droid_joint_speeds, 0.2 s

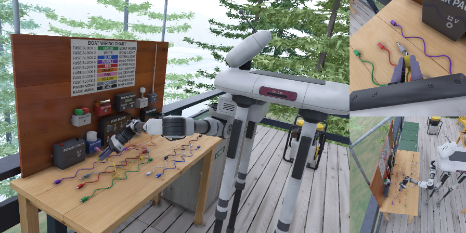R joints -82 102 107 116 134 72 -101, 725 324 93, 43 57 -70, 80 -60 0, 13. Torso joints 625. Base. Camera -141 1242 732, 44 -85 -30, -87 -49 11

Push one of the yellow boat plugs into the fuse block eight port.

[0.24, -0.01, -0.08, 0.29, 0.03, 0.08, 0.02, 1.00, 0.001, 0.000, 0.000, 0.00]
